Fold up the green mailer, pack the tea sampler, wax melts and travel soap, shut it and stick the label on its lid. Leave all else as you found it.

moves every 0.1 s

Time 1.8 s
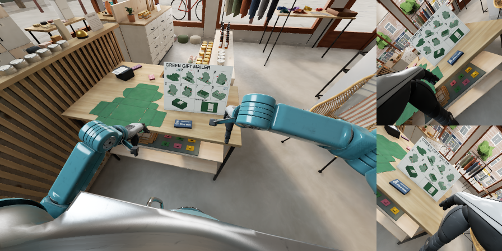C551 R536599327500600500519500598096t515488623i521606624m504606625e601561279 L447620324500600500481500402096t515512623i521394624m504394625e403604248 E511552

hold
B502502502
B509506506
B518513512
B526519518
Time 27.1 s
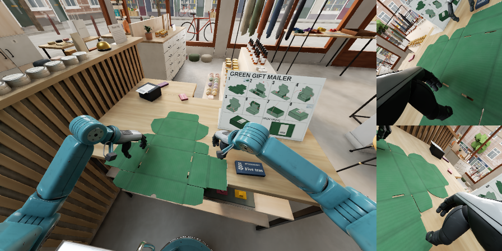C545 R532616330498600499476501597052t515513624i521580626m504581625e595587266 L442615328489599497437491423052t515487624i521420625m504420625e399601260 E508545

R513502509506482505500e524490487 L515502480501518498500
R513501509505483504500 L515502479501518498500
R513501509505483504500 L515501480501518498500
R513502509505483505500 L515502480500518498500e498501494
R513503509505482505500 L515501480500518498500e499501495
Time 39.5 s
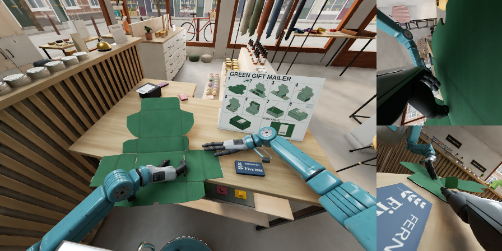C545 R539637332464593492408466518030t555604575i527644597m504653601e594585268 L483624319521556580402509519049t510481623i518414625m504420625e401606235 E508545

R502504492 L498508501
R503502493499501500500 L499508501
R504501495 L500508501
R507500495500502500500 L502508501
R508500493500503500500 L503508501
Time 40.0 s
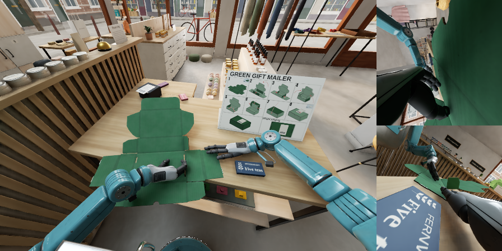C545 R542637329464593493408466521030t555604575i527644597m504653601e598586265 L484623318521556580402509519051t510484624i518417625m504420625e402606235 E508545

R509501491m500499502 L504508501
R510501491500502500500m501499502 L505509501
R510501492500503500500m501499502 L506509501
R510501492500503500500 L507509501
R510502491500502500500 L507509501
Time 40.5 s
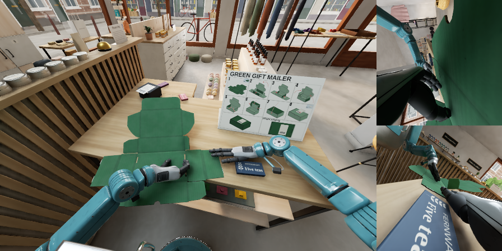C545 R546637324464593495409466525030t555604575i527644597m504654601e604587258 L486623318521556581402509519051t511488624i518423624m504420625e405608235 E508545

R509501491499502500500m501499501 L506509500
R508501491499503500500 L506509500
R508499492500502499500 L506510500
R503490492502501497500m500498502e514491490
R497479490504500495500e518486490
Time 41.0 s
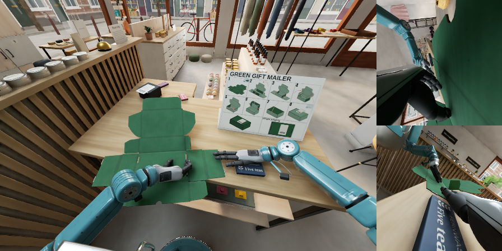C545 R550634319466594498409468528029t555604575i527644597m505653602e609585252 L488623319520555581402509519050t511488624i519426624m504420625e407609235 E508545

R489473480506500492500m500499500 L502510499
R485474471508499490500m500501499
R489483478506499493500
hold
R500500500
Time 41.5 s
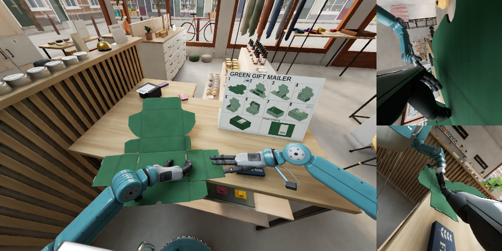C545 R546626311477597506406476525030t555604575i527644597m505654602e618578245 L488623318520555581402509519049t511488624i519426624m504420625e407609235 E508545

hold
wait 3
R501501501
hold
hold
R502502515497498500500 L501509500
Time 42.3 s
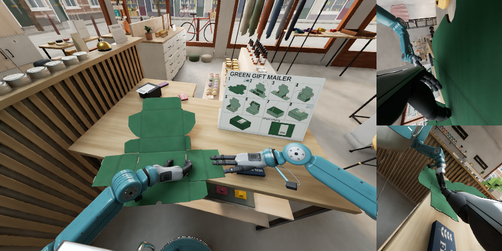C545 R546626310477597506406476524030t555604575i527644597m505654602e618578245 L488623318520555581402509519049t511488624i518426624m504420625e407609235 E508545

R503504529493495500500
R503505536492494500500
R503506535492494500500 L501508499
R503505534492495500500
R502506534492495500500
